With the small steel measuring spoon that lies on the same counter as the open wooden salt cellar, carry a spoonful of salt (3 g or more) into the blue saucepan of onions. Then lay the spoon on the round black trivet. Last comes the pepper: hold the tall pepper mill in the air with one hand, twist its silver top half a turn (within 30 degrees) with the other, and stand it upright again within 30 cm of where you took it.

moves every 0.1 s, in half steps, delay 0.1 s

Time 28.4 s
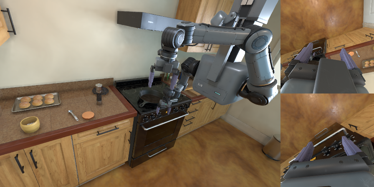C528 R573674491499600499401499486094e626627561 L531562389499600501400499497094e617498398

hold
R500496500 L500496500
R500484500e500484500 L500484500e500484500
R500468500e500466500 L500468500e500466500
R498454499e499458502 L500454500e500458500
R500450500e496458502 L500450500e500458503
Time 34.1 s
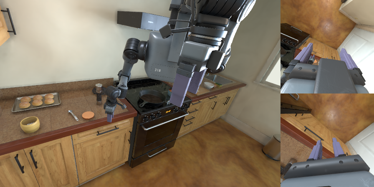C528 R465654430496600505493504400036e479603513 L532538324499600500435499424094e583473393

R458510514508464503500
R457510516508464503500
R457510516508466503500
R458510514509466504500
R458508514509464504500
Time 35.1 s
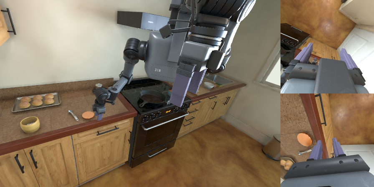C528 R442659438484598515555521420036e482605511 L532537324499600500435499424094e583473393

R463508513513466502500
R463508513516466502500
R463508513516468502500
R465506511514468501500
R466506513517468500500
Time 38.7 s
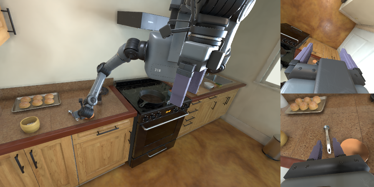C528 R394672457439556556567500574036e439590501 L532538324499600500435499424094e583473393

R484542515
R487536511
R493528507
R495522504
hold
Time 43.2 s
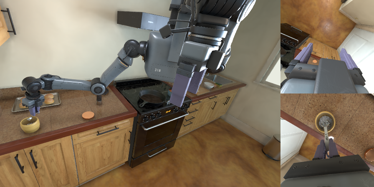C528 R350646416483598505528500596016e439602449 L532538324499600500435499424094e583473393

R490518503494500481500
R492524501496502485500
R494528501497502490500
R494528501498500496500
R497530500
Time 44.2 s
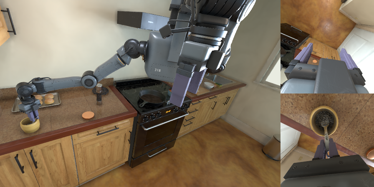C528 R347660417502600499529500596016e428590447 L532537324499600500435499424094e583473393

R492516504506500522500
R491516506509500529500
R492518504509500531500
R493516503509500531500
R498508499508500530500
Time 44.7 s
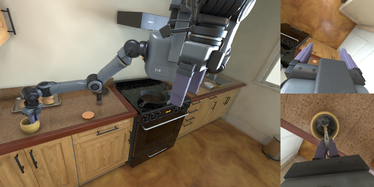C528 R345664417480598506529500596016e434598454 L532538324499600500435499424094e583473393

R507500497508500530500
R512498497509500531500
R514498495511500533500
R514500495510500534500
R514504495510500534500
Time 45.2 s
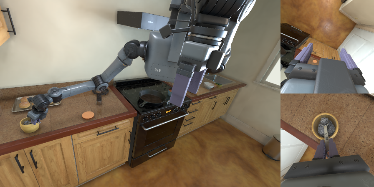C528 R347664417452587515529500596016e440603468 L532538324499600500435499424094e583473393

R512506497510500534500
R511506495510500534500
R510504497511498533500
R508500499509500531500e470472490
R510486497508500526500
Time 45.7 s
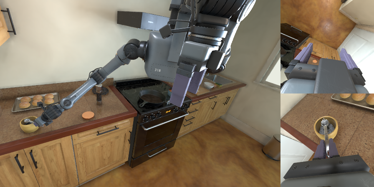C528 R350666415427565522529500596016e433595476 L532538324499600500435499424094e583473393

R512468497506500522500
R508452503505500516500
R503444512503502510500
R494430523502502504500
R487418532502502501500
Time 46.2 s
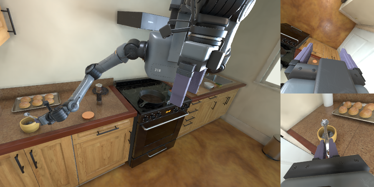C528 R353656416417549525529501596016e425587477 L532537324499600500435499424094e583473393

R480408538
R481404540500504500500
R481404540
R480408538502504501500
R484420533
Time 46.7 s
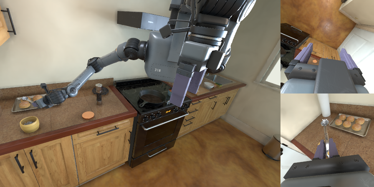C528 R348631426417549526531501595016e425579492 L532537324499600500435499424094e583473393

R486434527
R490454520
R495470514500502500500
R498484506
hold
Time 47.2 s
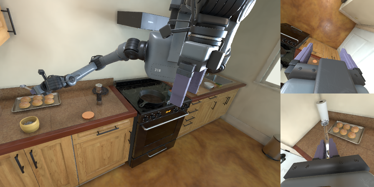C528 R345616433417549528532500595016e428578499 L532538324499600500435499424094e583473393

hold
hold
hold
hold
B500501499
B498504494
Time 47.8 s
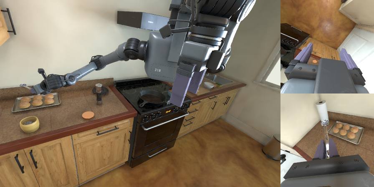C528 R345614433418549528533500595016e428578499 L532537324499600500435499424094e583473393

B497508487
B495513480
B493519473
B492523466
R502502501 B491527459
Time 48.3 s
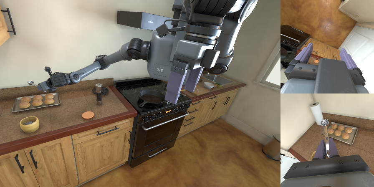C528 R349614447419549533538500592016e436578507 L530537326499600500431499428094e585473393

B489532453
R500500500502502501500 B488536447
B487539442
B486543437
B485546432
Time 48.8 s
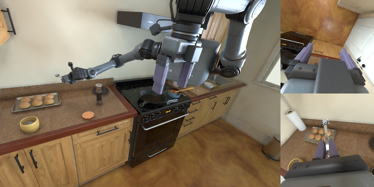C528 R369614488427549548555500583016e465577531 L524537336499600500419499442094e590473391

B485549428
B485551425
B484553422
B483554420
B483555419
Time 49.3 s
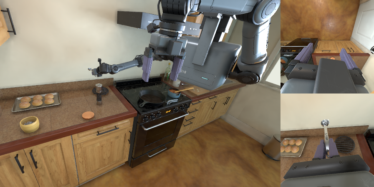C528 R412614540444549567576500565016e517577554 L519537351499600500406499467094e598473385

B484556418
B484556418
B483555418
B483554420
R500500500 B484553421
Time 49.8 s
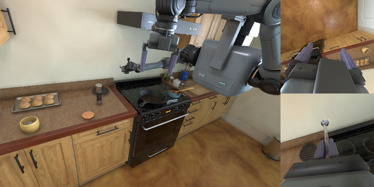C528 R476614582467549581593500538016e580577563 L518538369500600501400500498094e604473377

B484552424
B485549427
B486546431
B486544435
B486541440
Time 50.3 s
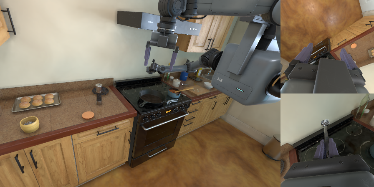C528 R543614601492549587600500510016e637577554 L523538385500600501404500527094e607473369

B488537445
B489533451
B490529457
B492524463
B493519470
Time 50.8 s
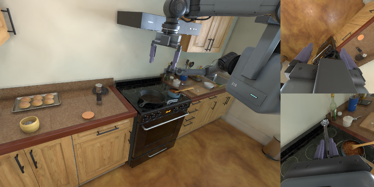C528 R593614602510549587599500489016e675577537 L529538395500600501411500546094e608473362

B494515478
B496510485
B498505492
hold
hold
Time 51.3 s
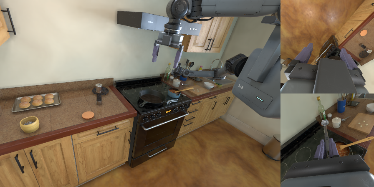C528 R611614601516549586598500481016e688577529 L531538399500600501415499552094e608473359

hold
hold
hold
R502516494
R505534486497502500500
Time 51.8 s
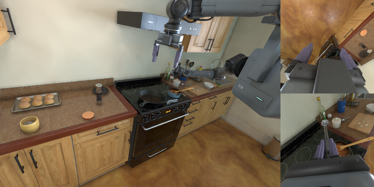C528 R611615601516549586598500481016e688577529 L531537399500600501415499552094e608473359

R509552477494504501500
R511568471494504501500
R515584466494504501500
R516594465493506503500
R514598461492506504500
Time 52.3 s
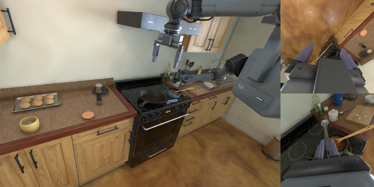C528 R614633593519553583597500478016e688579528 L531538399500600501415499552094e608473359

R513594462491506506500
R510574470491506516500
R504552481493508527500
R500528493495510534500
R496512499497510535500
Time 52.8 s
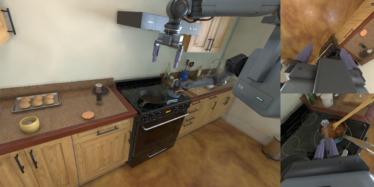C528 R617653585516561577595513470016e688588521 L531538399500600501415499552094e608473359

R496504502497508535500e520538452
R496504502498508533500
R499502502498508533500
R498500503499508536500
R499502504499508536500
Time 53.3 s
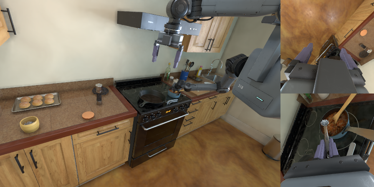C528 R616654586501566575583542462016e693598508 L531537399500600501415499552094e608473359

R500504503498508533500
R500502503498510533500
R499502502500512534500e496530448
R499502502503512534500
R498500503505514531500
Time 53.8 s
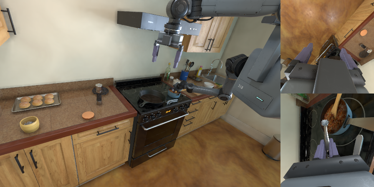C528 R615655587486565574560565454016e694607493 L531538399500600501415499552094e608473359

R498500503506516529500
R496500505508518530500
R495500504510518530500
R495498504510520527500
R496498502510520527500
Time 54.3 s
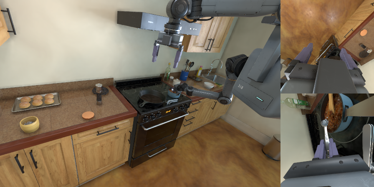C528 R615655588481555581531582452016e692612485 L531538399500600501415499552094e608473359

R494500501509520529500
R496498502509520529500
R496498505510520527500
R496496505510520527500
R498498503510520527500
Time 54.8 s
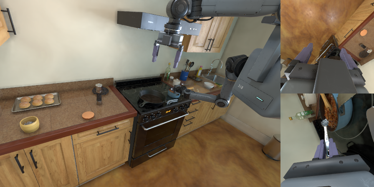C528 R613655589484543589499590456016e684616479 L531538399500600501415499552094e608473359

R498496503512520528500
R496496505509520529500
R496496505509520529500
R499496504510520527500
R499498502510518527500
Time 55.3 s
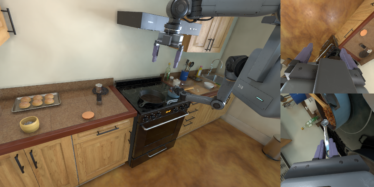C528 R612654590492531595467589468016e674619474 L531538399500600501415499552094e608473359

R498496503509518529500
R499496504509520529500
R499496504509520529500
R500496503510520527500
R502496504510520527500
